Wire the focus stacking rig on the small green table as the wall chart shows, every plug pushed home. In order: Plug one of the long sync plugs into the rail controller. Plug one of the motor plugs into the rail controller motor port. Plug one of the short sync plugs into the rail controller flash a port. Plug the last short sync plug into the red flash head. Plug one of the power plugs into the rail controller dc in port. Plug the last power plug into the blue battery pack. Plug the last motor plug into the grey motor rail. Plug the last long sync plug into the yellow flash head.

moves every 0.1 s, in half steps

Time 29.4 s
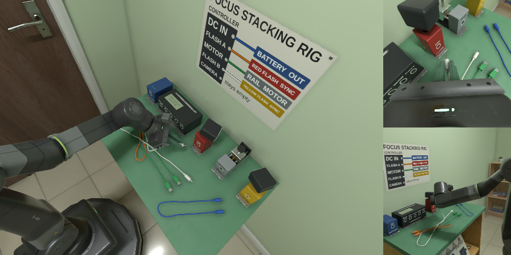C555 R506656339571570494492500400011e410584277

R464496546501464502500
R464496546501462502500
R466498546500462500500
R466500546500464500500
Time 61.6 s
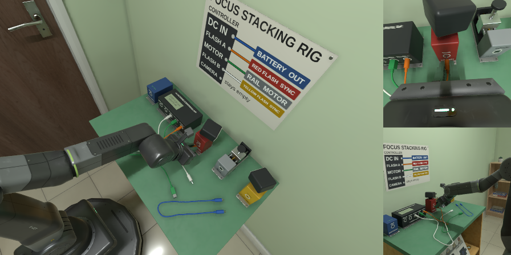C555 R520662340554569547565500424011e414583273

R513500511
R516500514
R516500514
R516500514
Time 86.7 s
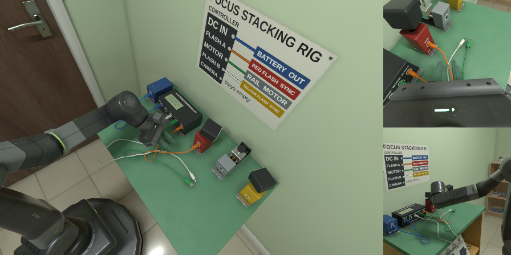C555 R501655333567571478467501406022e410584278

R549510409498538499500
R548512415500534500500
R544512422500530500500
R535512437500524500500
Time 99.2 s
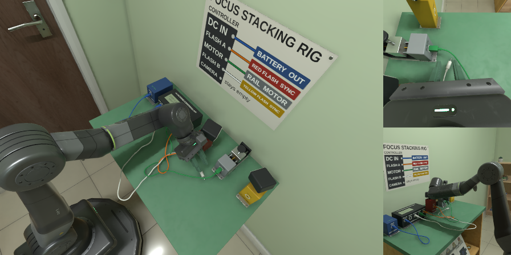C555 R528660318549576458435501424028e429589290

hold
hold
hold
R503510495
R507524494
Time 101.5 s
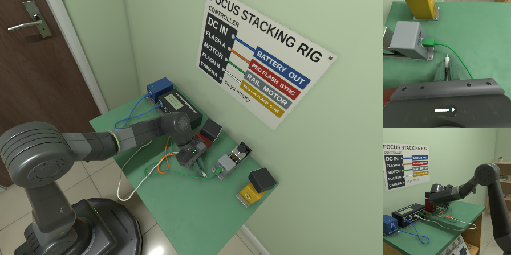C555 R529671317549576458435499424011e432591293

R486430495502496499500
R488424487500488500500
R498440476500478500500
R509464471500468500500
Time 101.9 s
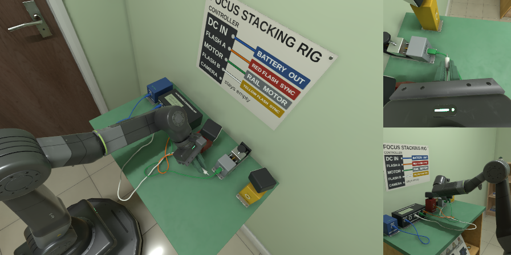C555 R528656314553577464445500417011e426587286

R517480469499464498500
R519486468499462498500
R521490468500462500500
R523492469500462500500
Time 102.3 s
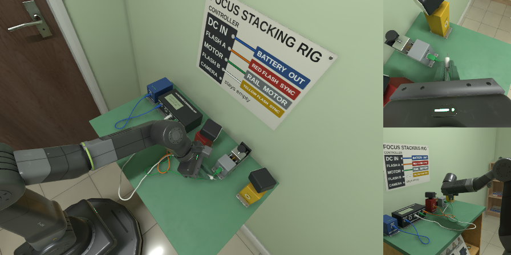C555 R533653307562576481471500404011e420585277

R523496469500462500500
R523496469500462500500
R524498471502462499500
R525500471502462499500
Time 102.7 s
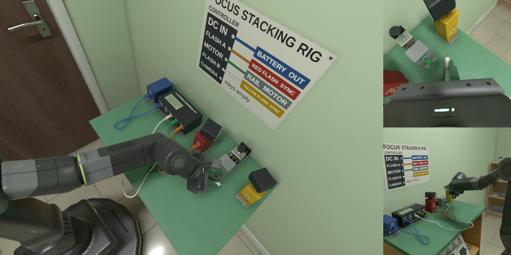C555 R538653301565576499499500400011e417584272

R525500471500462500500
R527502470499462498500
R528504472499462498500
R527506470498462501500
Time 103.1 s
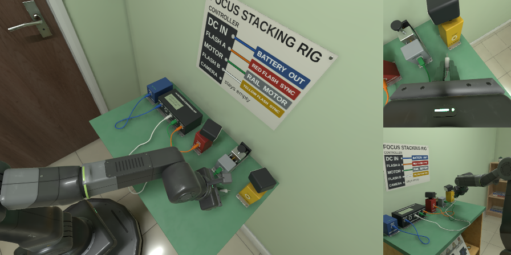C555 R544654295563576517526500404011e419584270

R528506472498462501500
R528510474500462500500
R531512475500462500500
R531512475500462500500
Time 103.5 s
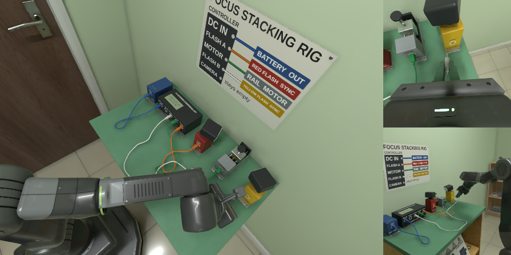C555 R551657289555576534552500415011e427586268

R531514477500464500500
R531516484500470500500
R529520492500478500500
R527518499499484498500
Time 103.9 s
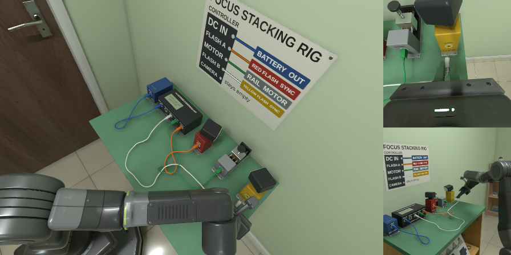C555 R557660286548576544567501426011e439589267

R522514505
R514508507500498500500
hold
hold
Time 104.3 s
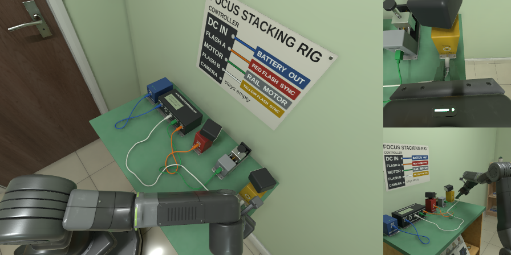C555 R560662287546576545570501428011e444591267

hold
hold
R503496503
R506496509498498499500
R509498510
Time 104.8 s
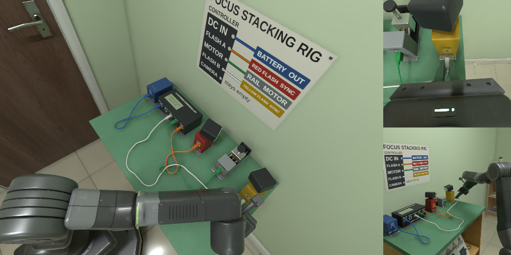C555 R561662288546576545570500429011e444591267

R508498508
R509498510
R509498512
R512498513
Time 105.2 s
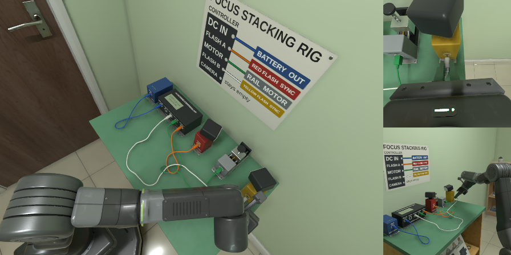C555 R563662290546577545570500429011e446592268

R514498515
R512498513
R512498513
R512498513
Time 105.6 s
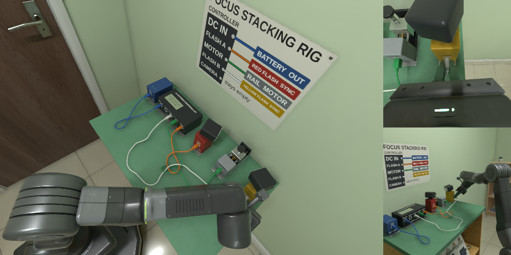C555 R565662291546577544570500429011e448593269

hold
hold
R501498504
R496498501
R494498502
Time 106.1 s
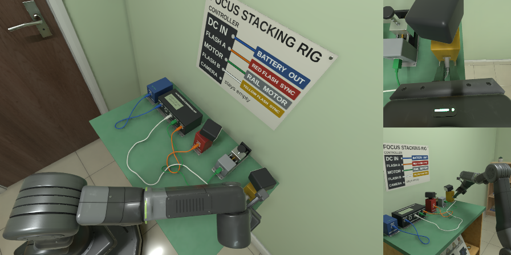C555 R565662291546577544570499428011e448593269

R494498502
hold
hold
R494498502502498499515
hold
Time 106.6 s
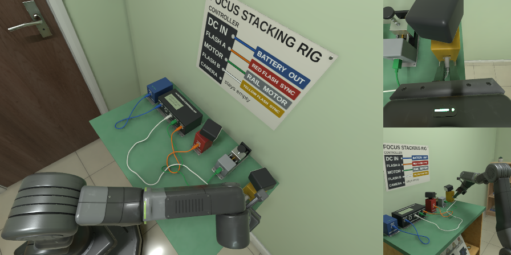C555 R565662291547576545570499428011e447592269

hold
hold
hold
R498498499
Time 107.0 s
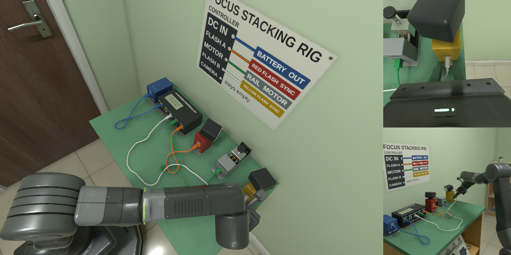C555 R564662291547576545570499429026e447592269

R495490495
R491476490498500501500
R481460484
R471446476
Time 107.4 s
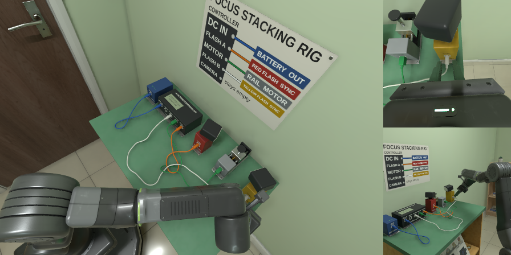C555 R562656288546577545570499429026e445591268

R463436470499502498519
R460434467
R460436467500500500500
R464442472
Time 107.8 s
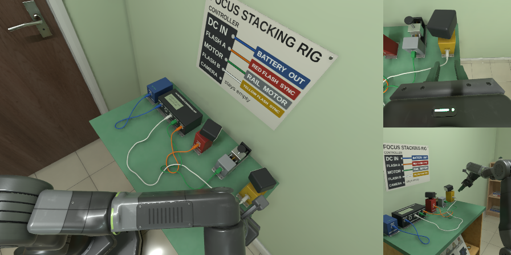C555 R554643281547576544570499428044e435588265

R469452477
R475464482
R482476486
R485486491
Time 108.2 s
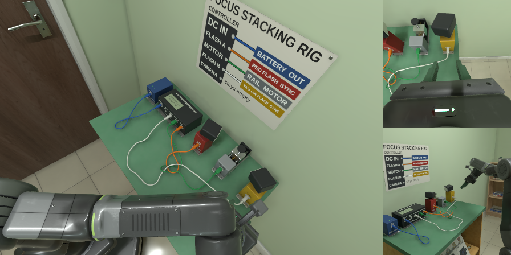C555 R549636278547576544570499428045e430586264

R490494494
R495498497
hold
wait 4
R497498503
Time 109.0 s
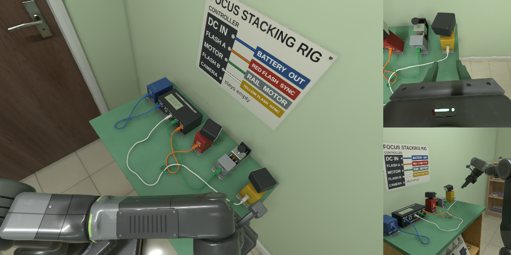C555 R549636277547576544570499428045e429586264

hold
hold
hold
hold
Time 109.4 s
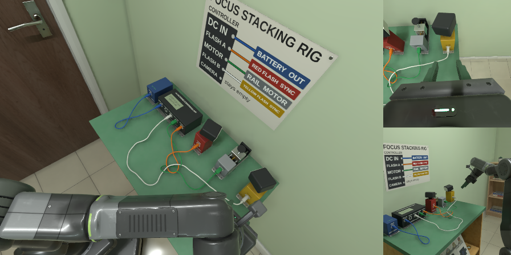C555 R549636277547576544570499428045e429586264

hold
hold
hold
hold
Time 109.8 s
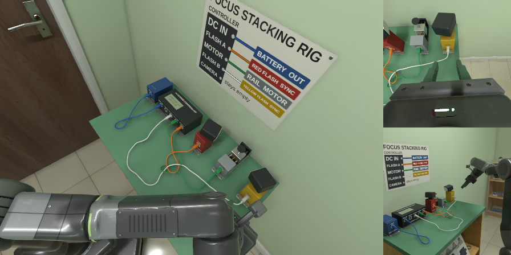C555 R549636277547576544570499428045e429586264

hold
hold
hold
hold
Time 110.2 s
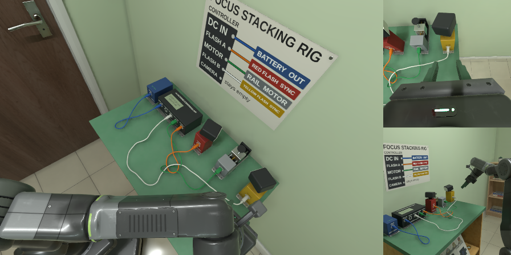C555 R549636277547576544570499428045e429586264

done
